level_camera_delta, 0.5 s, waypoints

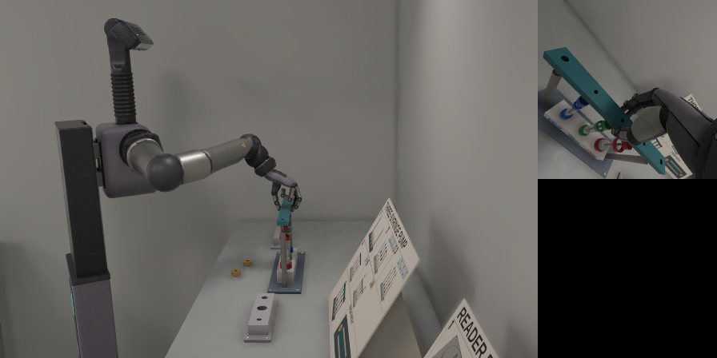R 32 407 1495, -1 100 -1, 99 1 -11, 23, tips 12 21 104, 20 56 105, 5 57 105, -8 36 47. Base. Camera 604, -1 21 98, 100 4 0

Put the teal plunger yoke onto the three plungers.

R499514500501499499485t501514497i498492498m501494497r500499501 B500500500
